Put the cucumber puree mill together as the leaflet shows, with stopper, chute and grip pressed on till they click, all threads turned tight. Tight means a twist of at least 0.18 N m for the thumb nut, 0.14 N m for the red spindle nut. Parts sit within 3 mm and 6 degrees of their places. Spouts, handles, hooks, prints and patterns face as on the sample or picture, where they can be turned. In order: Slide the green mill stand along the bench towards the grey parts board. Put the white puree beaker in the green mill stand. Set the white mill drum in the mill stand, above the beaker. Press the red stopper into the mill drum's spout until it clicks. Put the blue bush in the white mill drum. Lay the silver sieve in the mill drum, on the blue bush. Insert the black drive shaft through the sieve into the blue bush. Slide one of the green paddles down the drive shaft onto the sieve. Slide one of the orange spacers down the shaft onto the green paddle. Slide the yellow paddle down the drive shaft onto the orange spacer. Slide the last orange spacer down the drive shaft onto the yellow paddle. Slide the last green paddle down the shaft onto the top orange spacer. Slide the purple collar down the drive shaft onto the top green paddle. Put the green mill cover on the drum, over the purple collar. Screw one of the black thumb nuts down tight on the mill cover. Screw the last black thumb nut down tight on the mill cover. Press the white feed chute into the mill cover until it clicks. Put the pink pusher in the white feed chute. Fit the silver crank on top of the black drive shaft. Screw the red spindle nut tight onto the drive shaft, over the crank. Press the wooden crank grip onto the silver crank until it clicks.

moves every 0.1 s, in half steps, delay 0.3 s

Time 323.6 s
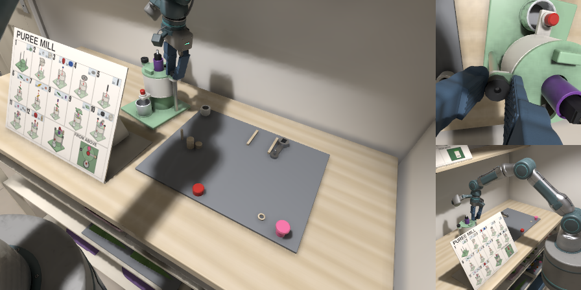C543 R465600442489599511431484570023e444495353

R501496496
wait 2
R500488497
R498476499
R501460498
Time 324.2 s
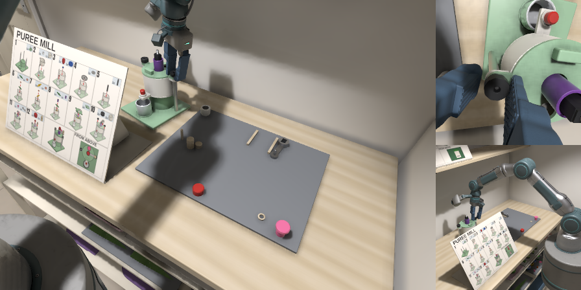C543 R465600442488599511431484571030e444495353

R510454497500502500512
R530464497498504496500
R548486498495506494500
R568518497490510493500
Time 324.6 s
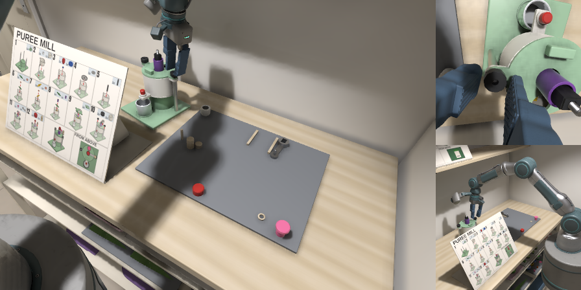C543 R466593442489599511432484571030e444493351

R580540498488512489500
R576558498490510490500
R558568498491508491500
R542576496495506494500
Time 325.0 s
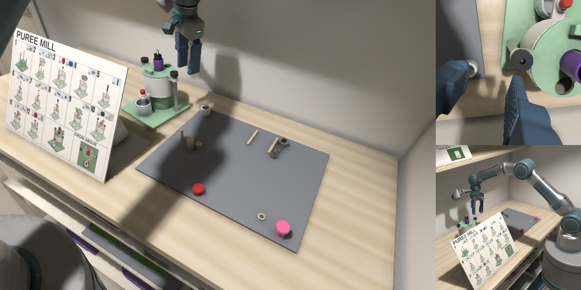C543 R479596443495600506436492577042e449500355

R528578499498504496500
R517576498500502497500
R507570498
R502552497
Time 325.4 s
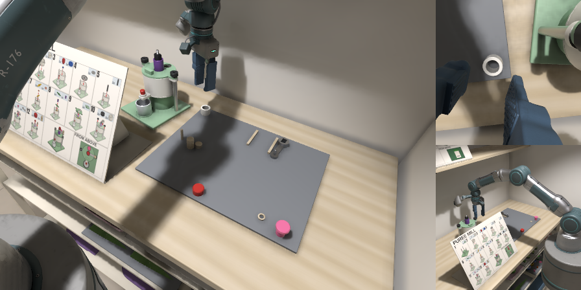C543 R489612443499600501440499580042e454511360

R500532497
R500514497
hold
hold
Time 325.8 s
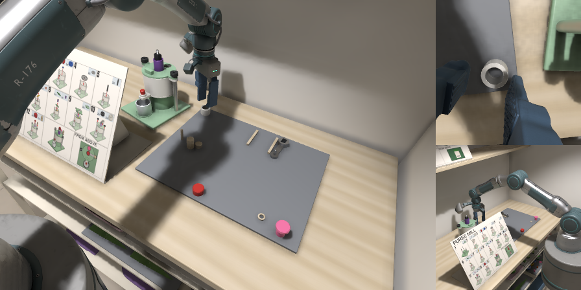C543 R490624442500600500440499580042e456517363

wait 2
R498506499
R497516500
R497524500
R500524500
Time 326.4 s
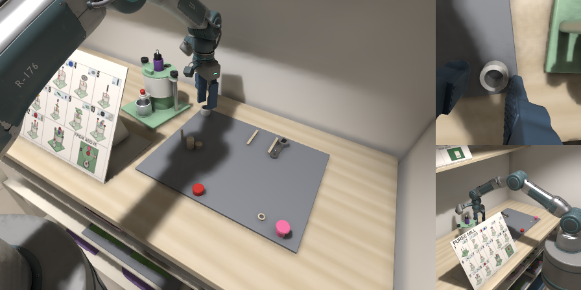C543 R490625443500600501440499580042e456518363

R501522496
R502516494
R501508496
hold
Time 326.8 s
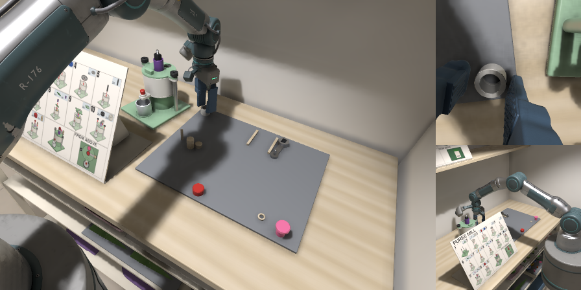C543 R490631443500600501440499580042e456521365

R500498497
R500498497500500500481
hold
R500496497
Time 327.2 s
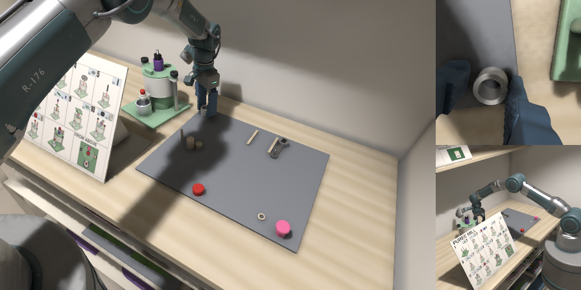C543 R490633443500600501440499580042e456521365

hold
hold
hold
hold
hold
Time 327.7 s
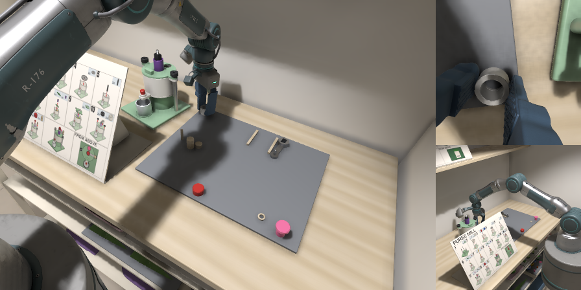C543 R490633443500600501440499580032e456521365

R500488497
R500476497
R500460497
R500448497
R496428499500498500500
R490412500500494500500
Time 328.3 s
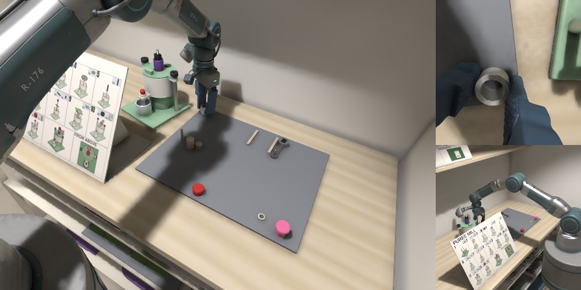C543 R490630443500600501440499580032e456519364

R481402506500490500500
R469404511500486500500
R454412519498478499500
R442422524498470499500
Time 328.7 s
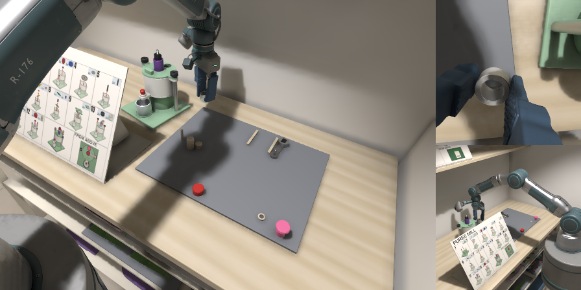C543 R489614443500600501437499578032e453511361

R429436532500464500500
R419450534501460501500
R415464535501458502500
R417476535500460500500
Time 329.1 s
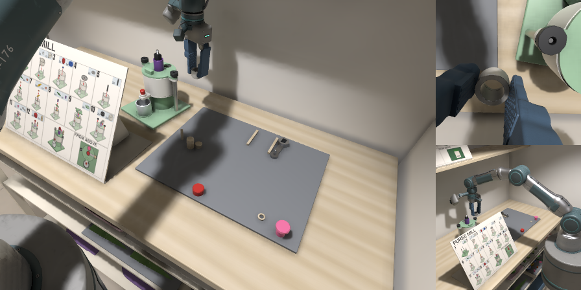C543 R478596448501600501424500565032e446506361

R432486530500466500500
R449496522501474502500
R471506509501484502500
R488512502
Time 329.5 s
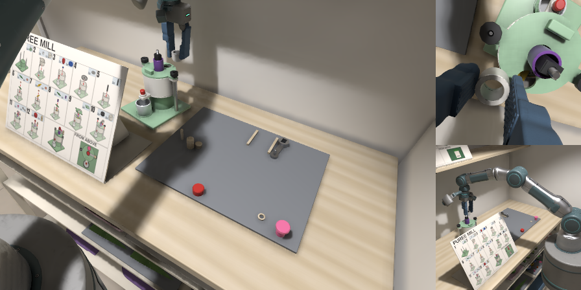C543 R461590456501600501408500540032e438508364

R497508499
hold
R501498496
hold
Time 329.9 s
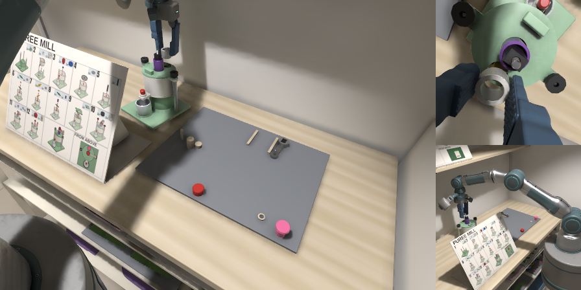C543 R455592459500600501405500531032e436510366

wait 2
R501508496
R501518496
R501524496500498500500
R501522496
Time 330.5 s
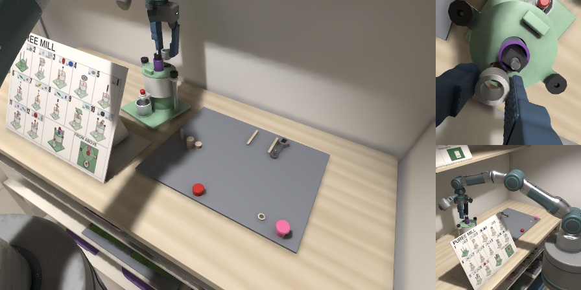C543 R455593459500600501405500531032e436510366

R501512496
hold
hold
hold
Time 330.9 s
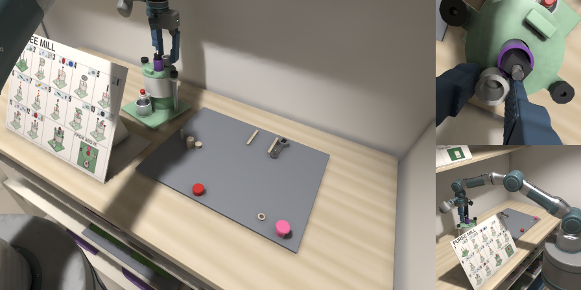C543 R455598459500600501405500530032e437512366

hold
R499498496
R499500496
R499502498
R499504498
hold
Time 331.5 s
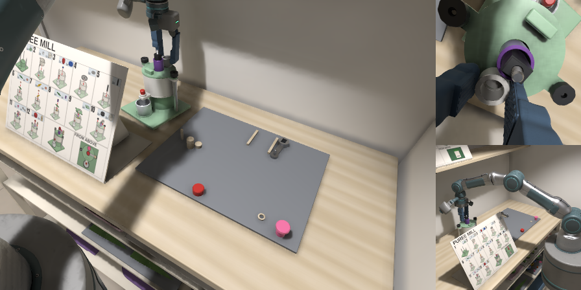C543 R455598459500600501405500530032e436511366

hold
hold
hold
hold
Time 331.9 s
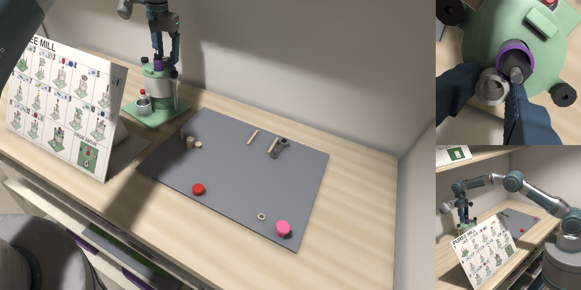C543 R455599459500600501405500530032e436512367

R501504496
R501508496
R499512496
R499518496
R499524496
R499528496
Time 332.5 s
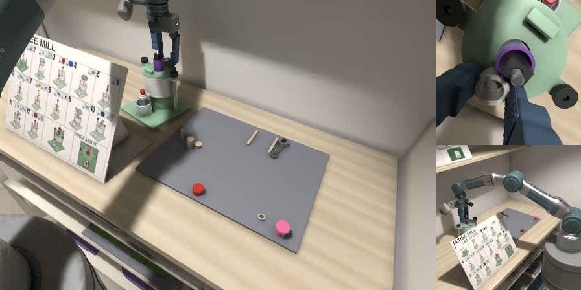C543 R455599459500600501405500530032e436512367

hold
R499528496
R499528496499500504500
hold
